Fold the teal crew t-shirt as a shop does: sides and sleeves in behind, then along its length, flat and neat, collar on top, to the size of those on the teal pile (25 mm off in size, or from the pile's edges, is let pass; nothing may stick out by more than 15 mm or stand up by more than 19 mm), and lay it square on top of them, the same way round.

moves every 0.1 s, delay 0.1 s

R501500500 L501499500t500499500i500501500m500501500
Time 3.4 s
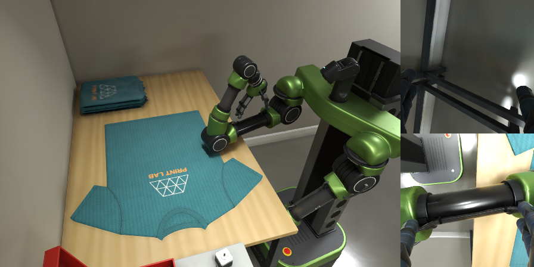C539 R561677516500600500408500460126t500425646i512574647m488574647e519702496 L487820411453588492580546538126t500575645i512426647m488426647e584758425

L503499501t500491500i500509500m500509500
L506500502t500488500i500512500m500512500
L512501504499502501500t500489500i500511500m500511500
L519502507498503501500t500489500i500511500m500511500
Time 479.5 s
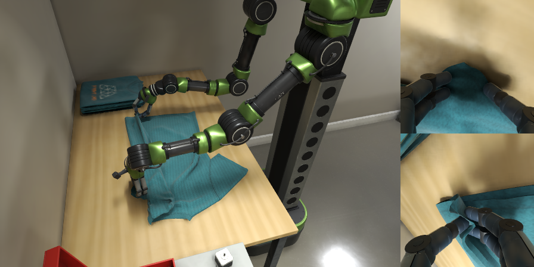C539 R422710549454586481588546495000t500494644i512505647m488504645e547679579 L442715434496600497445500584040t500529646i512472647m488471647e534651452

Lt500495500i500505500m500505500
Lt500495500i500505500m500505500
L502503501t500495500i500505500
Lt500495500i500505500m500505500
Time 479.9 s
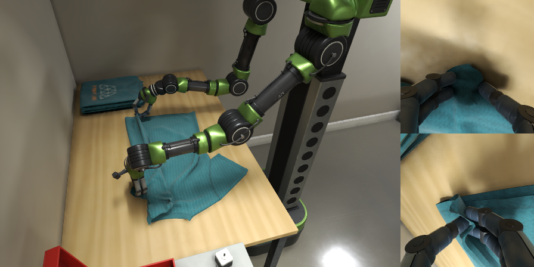C539 R422710549454586481588546495000t500494644i512505647m488504645e547679579 L442715434496600497445500584029t500523646i512478647m488475646e534651452

Lt500495500i500505500
Lt500495500i500505500m500504500
Lt500495500i500505500m500504500
Lt500495500i500505500
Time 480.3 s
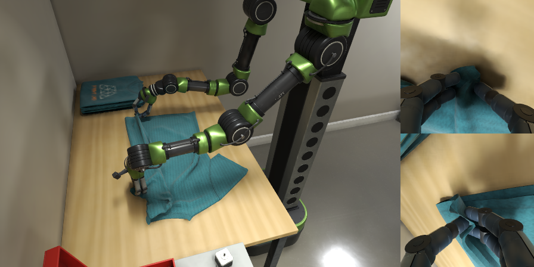C539 R422710549454586481588546495000t500494644i512505647m488504645e547679579 L442715434496600498445500584019t500517646i512483647m488478646e534651452

Lt500495500i500505500m500504501
L502503501t500495500i500505500
Lt500495500i500505500m500504501
L502504501t500495500i500506500m500504500
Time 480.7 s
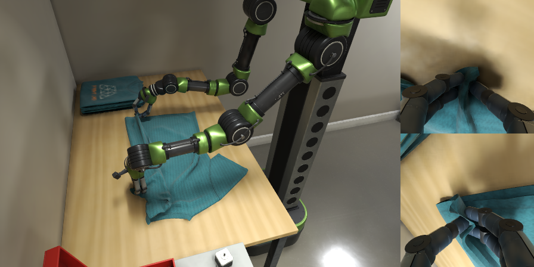C539 R422710549454586481588546495000t500494644i512505647m488504645e547679579 L442715434496600498445500584009t500512646i512488647m488482646e534651452

Lt500495500i500506500m500505500
L501503501t500495500i500506500
Lt500494499i500507499m500504500
Lt500498499i500505499m500504500
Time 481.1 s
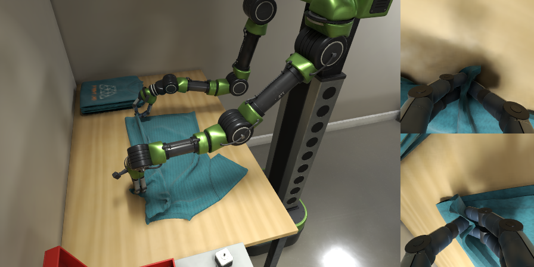C539 R422710549454586481588546495000t500495644i512505647m488504645e547679579 L442714434496600498445500584002t500508647i512492648m488486647e534651452

Lt500499499i500503498m500505500
hold
L502503501m500505500
Lt500497499m500501500
Lt500484492i500513494m500510496
Lt500473484i500522489m500519491
Lt500467477i500528484m500525487
Lm500523488
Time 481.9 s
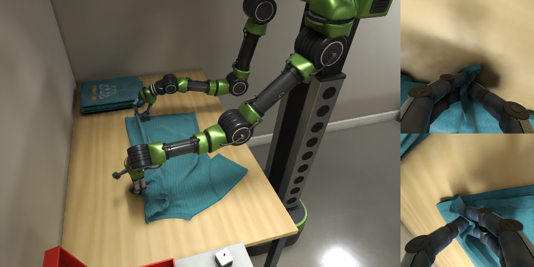C539 R422710549454586481588546495000t500495644i512505647m488504645e547679579 L442715434496600498445500584000t500506645i512493647m488491645e534651452

L502503501t500470479
hold
Lm500521489
hold
hold
hold
L502503501
hold
hold
hold
L502504501
hold
L502503501
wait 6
R500499500 L502502501
R499498500 L501500501500500501500
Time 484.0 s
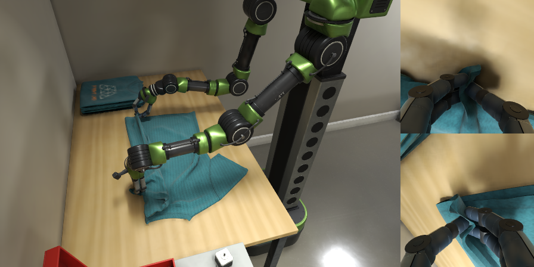C539 R422710549454586481588546495000t500495644i512505647m488504645e547679579 L442715434495600498445500584000t500505644i512493647m488492645e534651452

R498496499 L501495501500500502500
R496495499 L500490501499500503500
R495493498500499500500 L499484500499500503500
R494491498 L499480499498500504500
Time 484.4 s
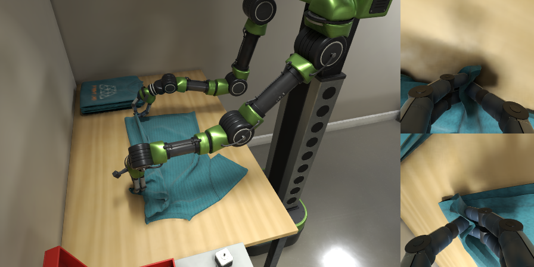C539 R421709548454586480588546495000t500495644i512505647m488504645e546679579 L441712434493600497445499584000t500505644i512493647m488492645e536653453

R492490498 L498477499498499505500
R491489498 L497475498498499505500
R490489498 L496473498498500505500
R490488497500500499500 L495473498498500505500
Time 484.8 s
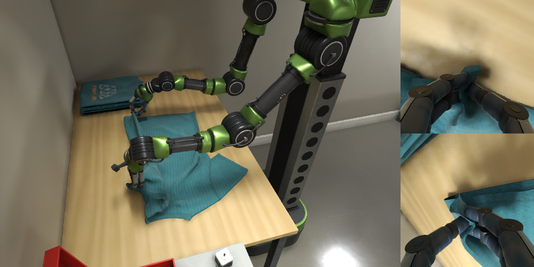C539 R417705547454587480589546496000t500495644i512505647m488504645e542678578 L440704433487599494445498584000t500505644i512493647m488492645e537654454

R490488497 L495474498498500506500
R490489497 L495474498498499507500
R490489497 L494474497497499507500
R490488497 L493473497497499507500
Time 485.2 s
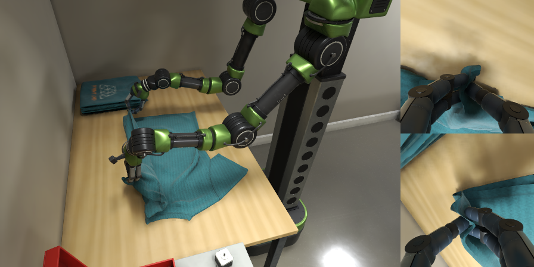C539 R414702546455587480589545496000t500495644i512505647m488504645e539677577 L438696432480598492445496583000t500505644i512493647m488492645e538655454

R490487497501500499500 L492473497497499507500
R490487497 L492474497498499507500
R490488497 L491475497498499507500
R490488497500500499500 L491475497497499507500
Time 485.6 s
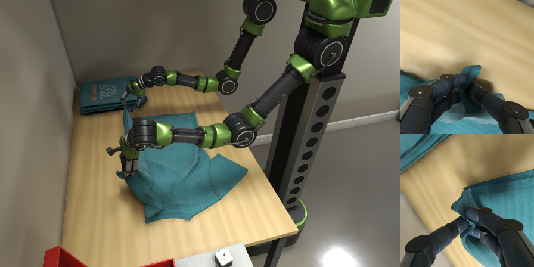C539 R410698545456588481589545496000t500495644i512505647m488504645e532675575 L434686431471595488444493583000t500505644i512493647m488492645e538655454

R489489498 L490475496497499507500
R489489498500500499500 L490476496497499507500
R489491498 L489476496497499507500
R488492497501500499500 L489477496497499507500
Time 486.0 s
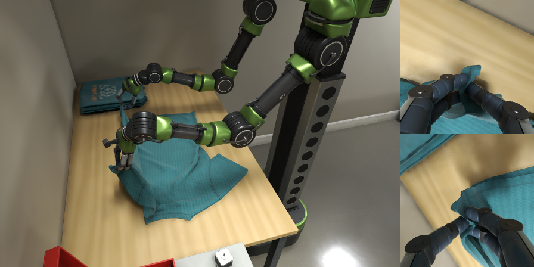C539 R405694544457588481590543496000t500495644i512505647m488504645e527673574 L430677429464592484444492582000t500505644i512493647m488492645e537654454

R488494496 L488477496497499508500
R488494496501500499500 L487478496498499508500
R488496496 L486479495498499508500
R487496496500500499500 L486480495498499508500
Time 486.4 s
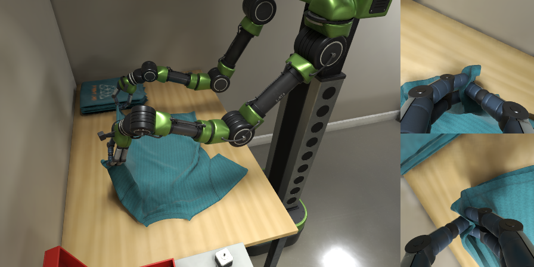C539 R401693543458589482591542497000t500495644i512505647m488504645e523671573 L425670428456588481444489582000t500505644i512493647m488492645e536653454

R487497496500500499500 L486481495498498508500
R488497497501500499500 L486483495498498507500
R490497498501500499500 L488485496498499506500
R492498498 L490488496498499505500
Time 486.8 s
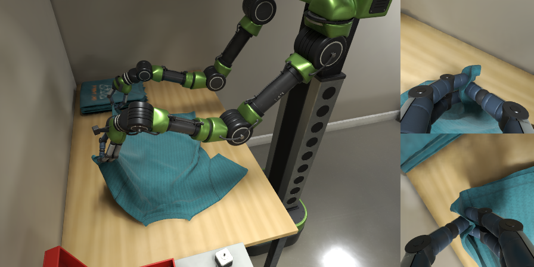C539 R396692541459590483591541497000t500495644i512505647m488504645e518668571 L420664426449583478443486581000t500505644i512493647m488492645e534651453

R495499498500500499500 L494491498
R497499499 L496494499499500502500
hold
L500498500
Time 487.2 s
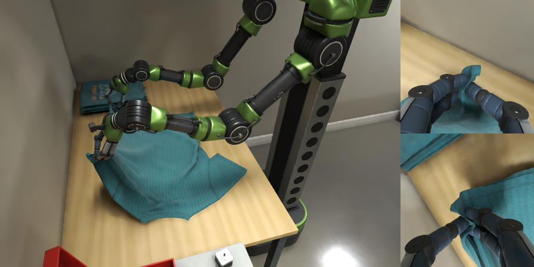C539 R394692541460590483592540497000t500495644i512505647m488504645e515666571 L417661425446581477443486581000t500505644i512493647m488492645e533649453

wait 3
R501499500
hold
hold
L502499500
R502499500 L503499500500500501500
R503499500 L506499499
R504499500 L508499499499500502500
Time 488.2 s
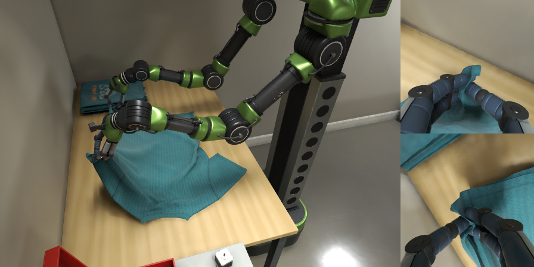C539 R394692541460590483592540497000t500495644i512505647m488504645e515666571 L417661425446581477444485581000t500505644i512493647m488492645e533650453

R505500500500500501500 L510499499499500502500
R505500499 L512500500499500503500
R506501499499500502500 L514500499499500503500
R506501499 L516501500499500503500
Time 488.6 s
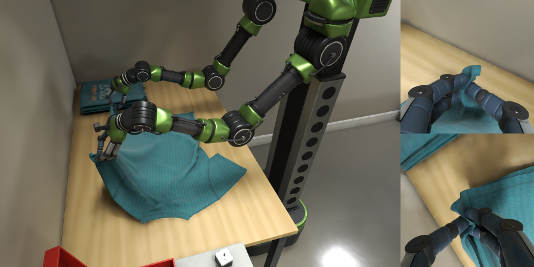C539 R396692540459590482591541497000t500495644i512505647m488504645e517667571 L421661424443579476444485581000t500505644i512493647m488492645e537654453

R507502500 L517501500498500503500
R507502500500500501500 L517501500498500503500
R507502500500500502500 L517501500498500504500
R506502500499500502500 L517502501499500504500
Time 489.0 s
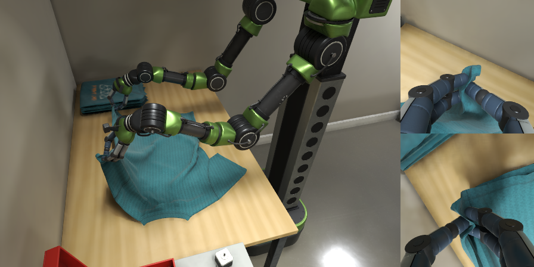C539 R398693540458589482591542497000t500495644i512505647m488504645e520669571 L426662424440576474445484582000t500505644i512493647m488492645e542659455

R506502500 L517503502499500503500
R507503501499500501500 L517504502499500503500
R507504501 L518507503499500503500
R507504501499500502500 L518510504498500503500
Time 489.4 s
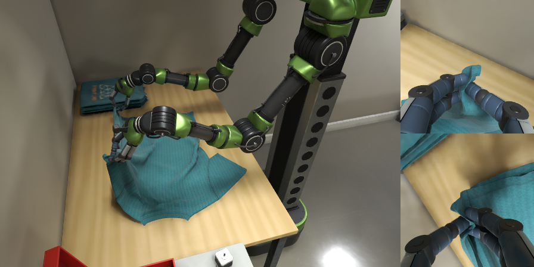C539 R400694540457588481590543496000t500495644i512505647m488504645e522670572 L431663425438573473445483582000t500505644i512493647m488492645e547662456

R506505501 L519512504498500503500
R506505501499500502500 L519514504499500503500
R506506501 L519517504499500503500
R506506501500500502500 L519519505499500503500
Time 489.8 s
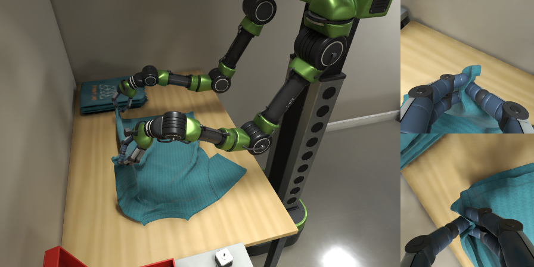C539 R402696540455587480589545496000t500495644i512505647m488504645e525672572 L438669426435570472446483582000t500505644i512493647m488492645e556669459

R507507501500500502500 L519520505498499503500
R507507501499500502500 L519520505498499504500
R506506502 L519521505
R506506502499500502500 L519521505499500503500
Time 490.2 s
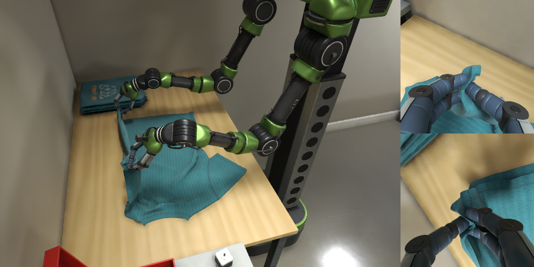C539 R404699540453586480588547496000t500495644i512505647m488504645e528673573 L445676428432567470446482582000t500505644i512493647m488492645e566674463

R506506502 L519520505499500503500
R506506501 L519519506499500503500
R506506501499500502500 L518518505499500503500
R506506501 L518518505499500503500
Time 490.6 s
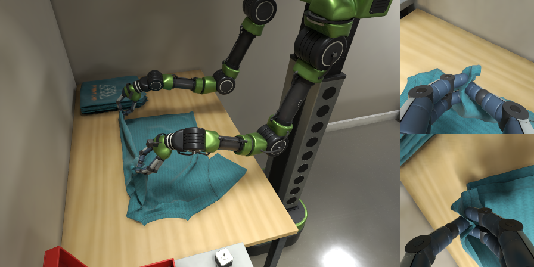C539 R405701541451585479587549495000t500495644i512505647m488504645e531674574 L451683430430564469447481583000t500505644i512493647m488492645e575677467

R506506502 L518518505499500503500
R506505502500500501500 L518518506
R506505502500500502500 L517518506499500502500
R506505502 L517518505499500502500
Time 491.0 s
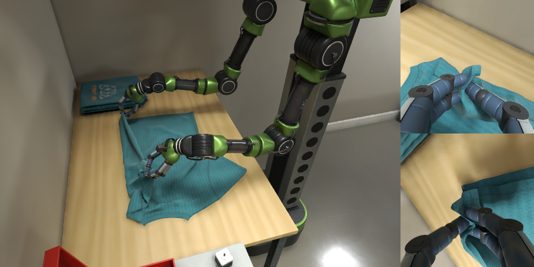C539 R407703541450584479587550495000t500495644i512505647m488504645e533675575 L456689431428562469447481583000t500505644i512493647m488492645e581679470

R506506501499500502500 L517518506499500502500
R506506501 L518518505499500502500
R506506502 L517518506499500502500
R506506502499500501500 L517519505499500502500
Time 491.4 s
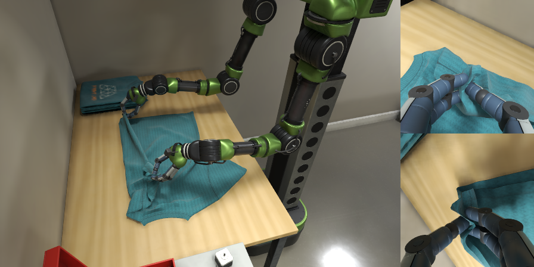C539 R409706542449583478585552494000t500495644i512505647m488504645e536676575 L463696433427560468448480583000t500505644i512493647m488492645e590680474

R506505502 L517519506499500502500
R506505502499500502500 L517519505499500502500
R506505502 L517518505499500502500
R506505502 L515517505499500502500
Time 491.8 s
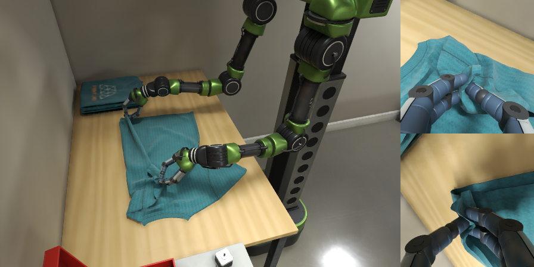C539 R411708542447582477585553494000t500495644i512505647m488504645e538677576 L468702435425558467448480583000t500505644i512493646m488492645e595681476

R505504501500500501500 L513514504499500502500
R503503501 L510512504
R502502501 L507508502
R502501501500500501500 L505505502500500501500
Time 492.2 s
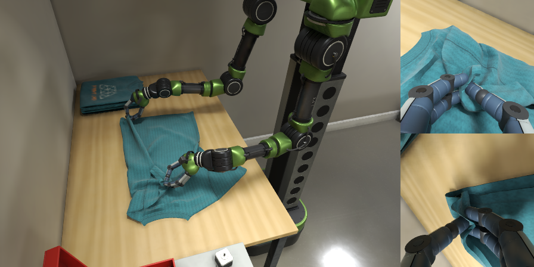C539 R412710543447581477584554494000t500495644i512505647m488504645e540677577 L472708436424556467449480583000t500505644i512493646m488493645e601681479

hold
hold
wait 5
R500499500 L500498501
R500498500 L498495501
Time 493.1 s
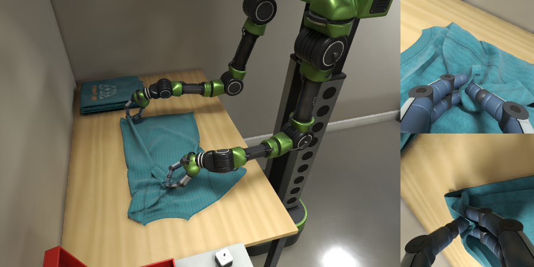C539 R412710543446581477584554494000t500495644i512505647m488504645e541677577 L473709437424556467449480583000t500505644i512493646m488493645e601681479

R499496500 L495491501500500499500
R498495500500499499500 L491487501
R496493499 L487482502501500498500
R495491499500500498500 L483478502501500498500
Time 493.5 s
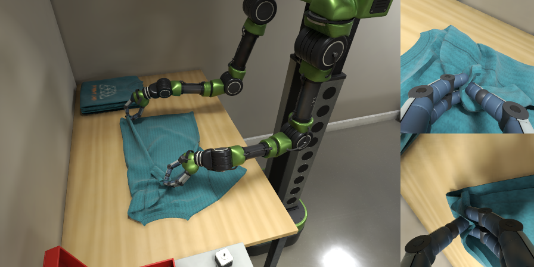C539 R411709543447581477584554494000t500495644i512505647m488504645e539677576 L470706437424556467449480583000t500505644i512493646m488493645e599681478

R494490499 L479474502501501498500
R493489498501500498500 L477473502501501497500
R493489498 L475472502501500497500
R493489498501500498500 L474472501501500497500
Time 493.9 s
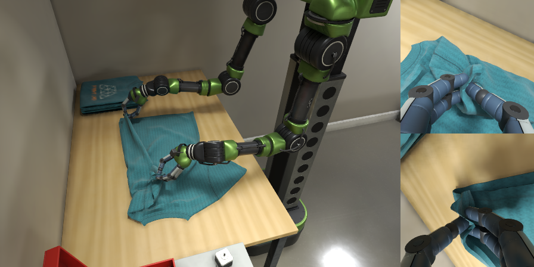C539 R409706542448582477585552494000t500495644i512505647m488504645e537676576 L464698437426559468449481583000t500505644i512493646m488492645e593681475

R493490499 L474472500502500497500
R492489498501500498500 L474473499
R492489498 L473475499502500497500
R492489498500500498500 L472476499501500497500
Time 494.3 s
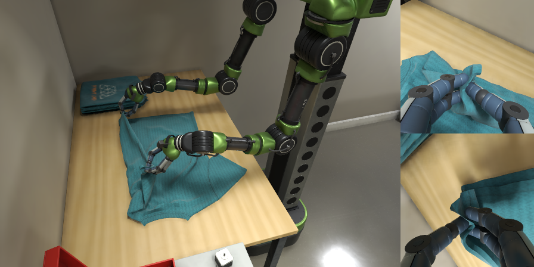C539 R406703541450584478586550495000t500495644i512505647m488504645e533675575 L454689437428562469448481583000t500505644i512493646m488492645e582679471

R491489498500500498500 L472476498501500497500
R491489498501500497500 L472477497501500496500
R491490498 L471478496502501496500
R491490498502500497500 L470478496502501496500
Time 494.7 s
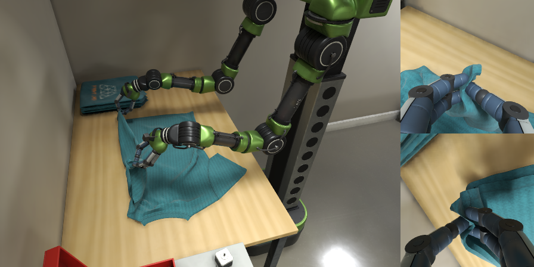C539 R402699541453586479588547495000t500495644i512505647m488504645e527672573 L443680437431566470447482583000t500505644i512493646m488492645e566674466

R491491498501500497500 L469479495502500496500
R490490497501500497500 L468479495502500495500
R491491497501500497500 L469481494502500495500
R491491498 L472483494502500496500
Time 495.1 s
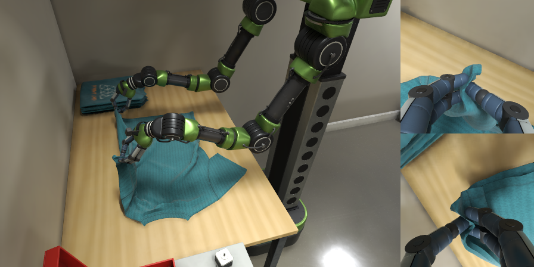C539 R399696540455587480589545496000t500495644i512505647m488504645e523670572 L433674435434570472446483583000t500505644i512493646m488492645e555669463

R493492498501500498500 L477486495502500497500
R495494499 L481488496501500498500
R496495499501500499500 L487491497
L492494498500500499500
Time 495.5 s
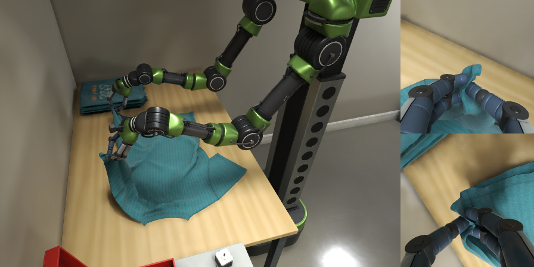C539 R396694539458589481591542497000t500495644i512505647m488504645e518667571 L422669433438574473445484582000t500505644i512493646m488492645e543661459

hold
hold
L501499500
hold
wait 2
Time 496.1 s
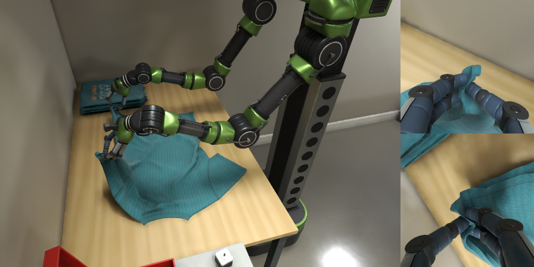C539 R396693539458589482591542497000t500495644i512505647m488504645e517667570 L421668432439574473445484582000t500505644i512493646m488492645e542660459

hold
L503499501
R502499501 L505499502
R503499501 L507499503500500501500
R505499502 L509499503
R505500502 L511499504500500501500
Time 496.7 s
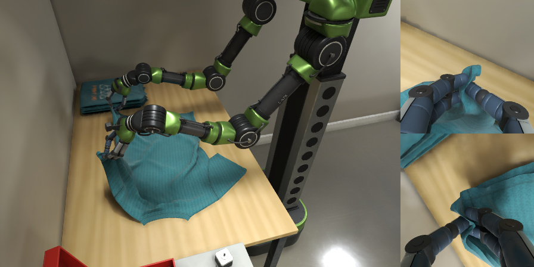C539 R396694539458589482591542497000t500495644i512505647m488504645e518667571 L422668433438574473445484582000t500505644i512493646m488492645e543660459

R506500502500500501500 L513499504500500501500
R506501502 L514499505499500502500
R506501502 L515500505
R506501502499500501500 L516499505499500502500
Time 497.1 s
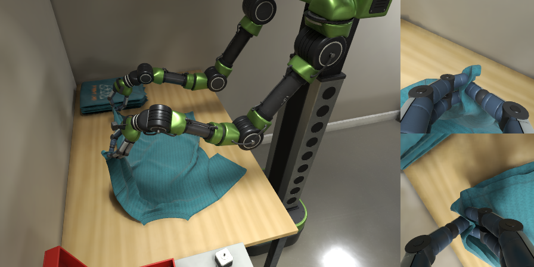C539 R398694540458589482590543497000t500495644i512505647m488504645e519668571 L426668434437573473446483582000t500505644i512493646m488492645e546663460

R506502502 L516500505
R507502502499500501500 L517501506500499502500
R506503502 L517504506500499502500
R506504502499500502500 L517507506499500503500
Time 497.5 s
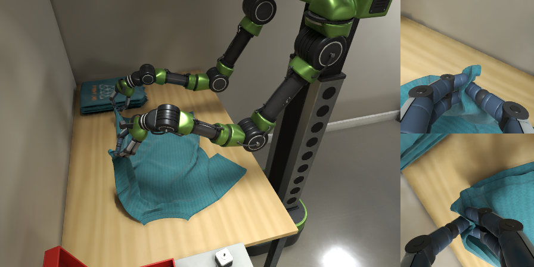C539 R400695540457588481590543496000t500495644i512505647m488504645e522670572 L432668436436571472445483582000t500505644i512493646m488492645e551667462

R506505502 L518510506
R507505502499500502500 L519513506499500502500
R506505502 L519515505499500503500
R506506502500500502500 L519517505499500503500
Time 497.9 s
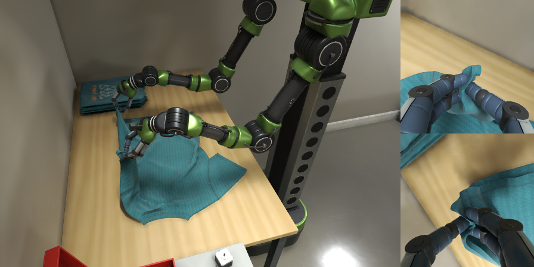C539 R401697541455587480589545496000t500495644i512505647m488504645e524671573 L438672438434569471446482582000t500505644i512493646m488492645e559671465

R506507502500500502500 L519519506499500503500
R507506501499500502500 L519519506499500502500
R507506501499500502500 L520520506499500502500
R507507502 L520519506499500502500
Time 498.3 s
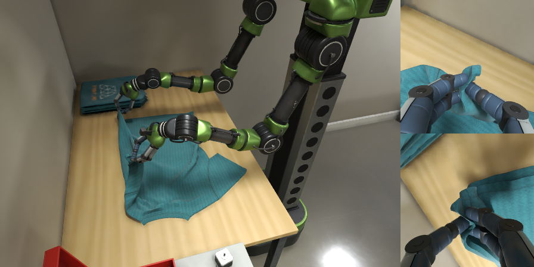C539 R403700541453586479588547496000t500495644i512505647m488504645e528673574 L445680440431566471447481583000t500505644i512493646m488492645e570676468

R506507502499500502500 L520519506499500503500
R506506502 L519517506498500503500
R506506502499500502500 L519518506
R507506502 L519517506499500502500
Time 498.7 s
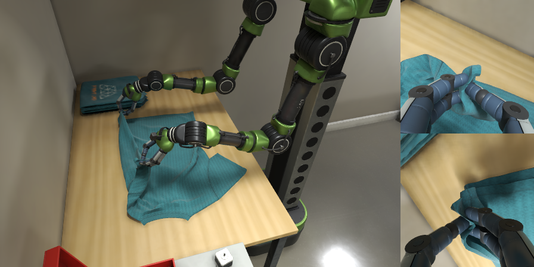C539 R405702542452585479587549495000t500495644i512505647m488504645e530674574 L451686442429564470447481583000t500505644i512493646m488492645e577678471

R507506502500500502500 L519517506499500503500
R507505502 L520518506
R507506502499500502500 L520518506499500503500
R507506502 L519518506
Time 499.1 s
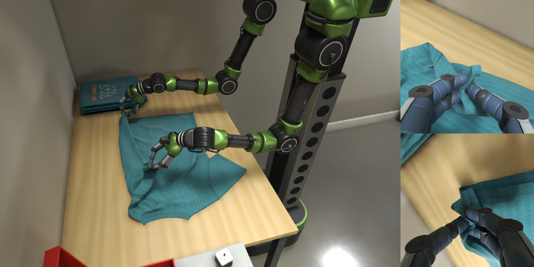C539 R407704543450584478586550495000t500495644i512505647m488504645e534675575 L457692444428562469448481583000t500505644i512493646m488492645e586680474

R506506502499500502500 L519519506499500502500
R506506502 L519519506499500502500
R507506502 L520520506499500503500
R507506502499500502500 L520519506499500503500
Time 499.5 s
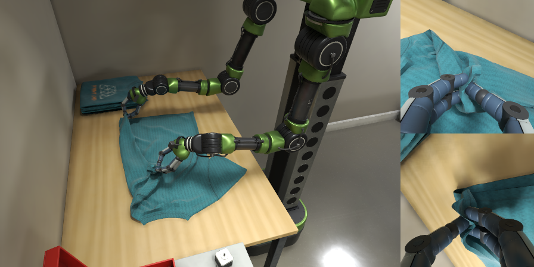C539 R409707543448583477585552494000t500495644i512505647m488504645e536676576 L464699446426559468448480583000t500505644i512493646m488492645e594681477

R506505502 L519518506
R506505502 L518517506499500502500
R505504501500500501500 L515515505
R505504501500500501500 L512512504499500502500
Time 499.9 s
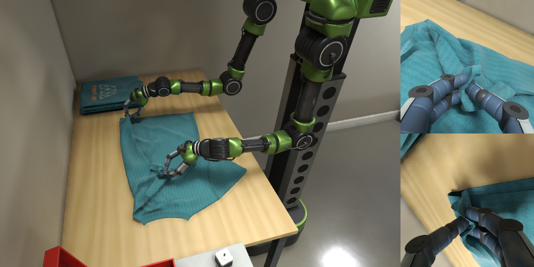C539 R411709544447582477585553494000t500495644i512505647m488504645e539677577 L470705448424557468449480584000t500505644i512493646m488493645e602681479

L509509502
L506506501
L504503501
R501500500
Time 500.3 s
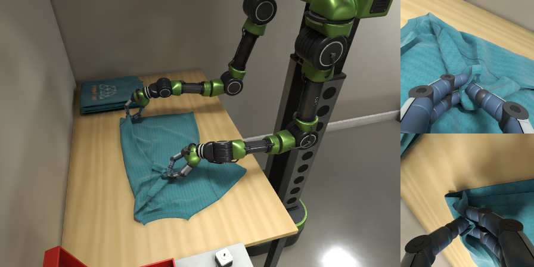C539 R412710544446581477584554494000t500495644i512505647m488504645e540677577 L473709449424556467449480584000t500505644i512493646m488493645e606680481

hold
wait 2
R501498500 L499497499
R500497500 L498495498
R499496500 L494490497501500499500
